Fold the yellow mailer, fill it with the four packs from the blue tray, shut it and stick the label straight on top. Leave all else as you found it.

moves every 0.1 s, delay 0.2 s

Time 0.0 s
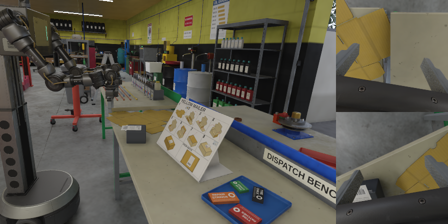C516 R417598583500600500486500599110e342555572 L401597693500600500486500599110e325555691

hold
L501498500500501499500
L508493500502503497500
L518483500505507492500
L531471499509513487500
L542458495513519481500
L550444488516525477500
L552433477519531473500
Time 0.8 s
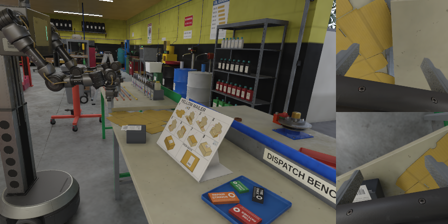C516 R417598583500600500486500599110e342555572 L410589693513599507498493600110e328553693

L550425464521537471500
L542425451524542472500
L531431445528547474500e522474528
L519446449535551480500e523468537
L508465462541554486500e522461545
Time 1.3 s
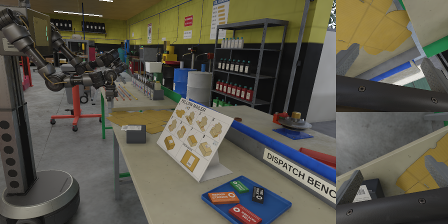C516 R417598583500600500486500599110e342555572 L432557677562577515540453579110e338544703

L501479476548559491500e520453553
L493490492551562496500e516446559
L483502510551560502500e510443558
L472514528548554508500e503443554
L463522544544547513500e498443550
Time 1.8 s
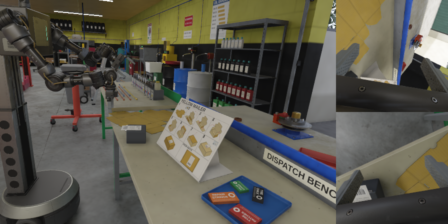C516 R417598583500600500486500599110e342555572 L434543663581558492555420475110e347521727

L458524555538540517500e493448544
L457521560531532518500e489456538
L458517558525525518500e489463529
L464512549519518516500e490470523
L472507537513512512500e493478514
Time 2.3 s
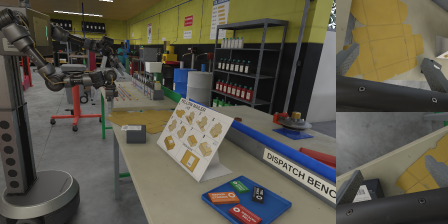C516 R417598583500600500486500599110e342555572 L416553686558581487522470407110e344499748

L483503523508507508500
L492501510
hold
L500500500
hold
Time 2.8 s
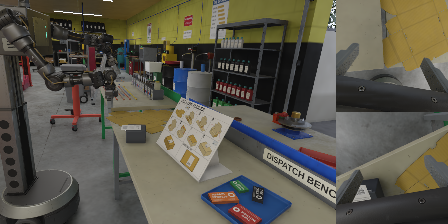C516 R417598583500600500486500599110e342555572 L407555699544590494510488401110e342493752

hold
R500499500
R505496501499497497500
R513491504498493493500
R522485508496488488500
R529478514495482483500
R534471522494476479500
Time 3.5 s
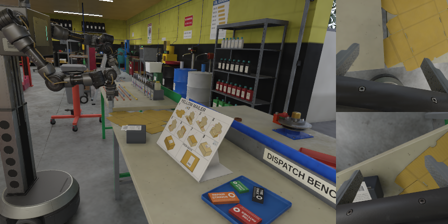C516 R420596584506600498480503598110e343555571 L407555699544590494510489401110e342493752

R536464531493470476500
R534459540492464474500
R530453550490457472500
R524449557487450472500e525481478
R518444560483443472500e533472474
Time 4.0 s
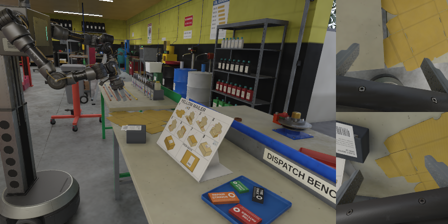C516 R437580597543590497444529577110e349551564 L407555699544590494510488401110e342493752

R510444557478439472500e537463471
R501447549472435473500e540454468
R493456533467436476500e540446465
R486468515463438479500e537441464
R482482495462443484500e530440464
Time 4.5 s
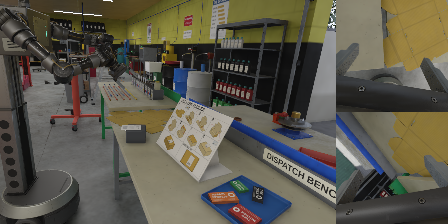C516 R443555623568568526432573488110e367532550 L407555699544590494510488401110e342493752

R479494478462449489500e523441465
R479501463464456494500e517443467
R480506454467463498500e511450469
R482506449471469501500e507455473
R484505451476476503500e504461478
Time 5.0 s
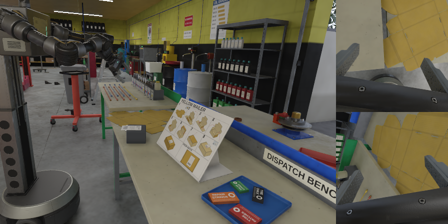C516 R434550617553577536492547412110e376506534 L407555699544590494510488401110e342493752

R487503459481483504500e502470483
R490502469487488504500e500480488
R494501482492493502500e500488494
R498500492
hold
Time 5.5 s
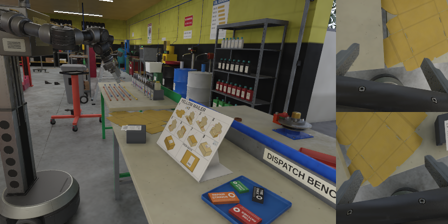C516 R427552597539589524522516404110e377493525 L407555699544590494510488401110e342493752

hold
hold
R499498500500500501460 L499498500500500501460
R494492499497500504460e505486506 L492490499501498505460e506481498
R487483498494499508460e509469512 L483479499502497509460e512461493
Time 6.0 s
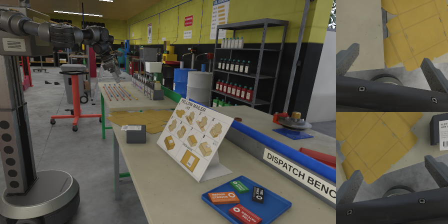C516 R426552596538590523523515404110e377493525 L407555699544590494510489401110e342493752

R479470497489499513460e512445521 L471464498503495516460e516439490
R472462495486499516460e510427528 L462457498503493520460e513426486
R474463495487499515460e506428528 L464457499503493519460e508428484
R479472495489500512460e501445522 L471467500503495516460e504446485
R489485496494500507460e499470514 L483481500502497510460e502469490
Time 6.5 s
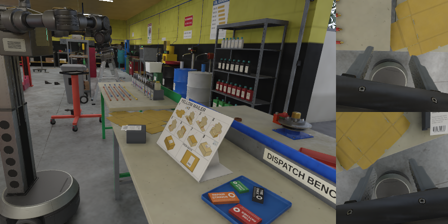C516 R417539595520598508523504403044e381468534 L394540699522598501520497402050e347466747

R497494498497500503470 L493493499501499505465
R501500499
hold
hold
L499499501 B501500498
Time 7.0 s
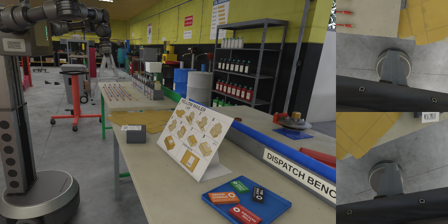C516 R414535594513599503522500403000e381460538 L390535699513599504523501403000e347458745

B502500491
B505500481
R501501498 L502500498 B508500469
B511500460
B514499451
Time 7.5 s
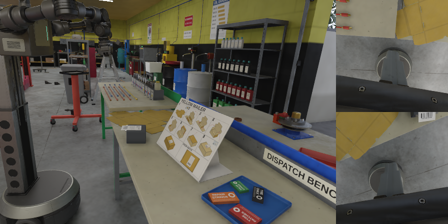C516 R414535588514599502518500402000e379460533 L395535694514599503518500402000e355458741

B516499443
L500500498 B518499437
R499500499 B519499431
B521499425
R499500498 B522498420
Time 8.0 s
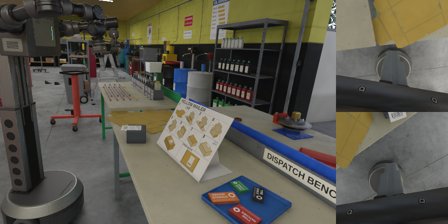C516 R412535557514599499497500400000e366460511 L416535664514599500497500400000e387458719

B523498418
B523498416
B523498418
B523498419
B523498421
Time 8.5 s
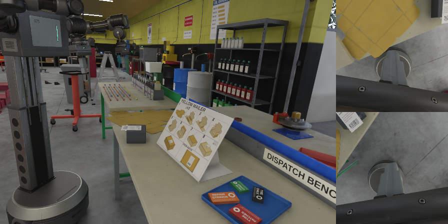C516 R398535515513599496467500406000e339460485 L433535617513599496467501405000e421458678

B521498425
B519498430
B518499436
B516499445
R500499503 B514499451
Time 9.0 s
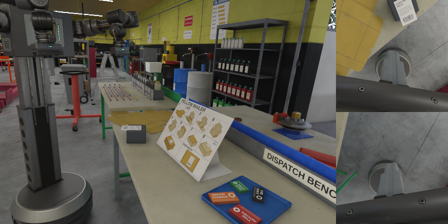C516 R375535484511599492444500417000e311460470 L436535572512599493444501417000e441458635

B511499459
L500500502 B508499470
B505499480
L500499503
R501499502 L501499504 B505499500
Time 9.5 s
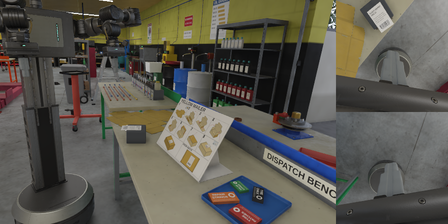C516 R361535471510599491433500426000e296460466 L433535550511599491433501426000e446458612

R501499503500500500500 B513500507
B524500513
R504502497 B535500521
B545501526
R505503496 B552501532
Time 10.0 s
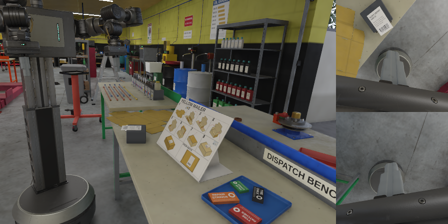C516 R369534467511599491435500424000e305460460 L440534548511599491435500424000e453458609

B558502534
B561502535
B563502536
L500500501 B563502534
R500500500 B561502534
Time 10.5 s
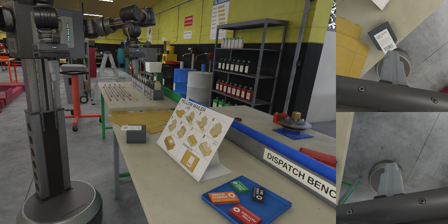C516 R408535454511599492444500417000e344460440 L468535543512599493444500417000e473458605

B555502530
B548502526
R498498502 B538501521
B529501516
R494497501 L495497501 B518501509
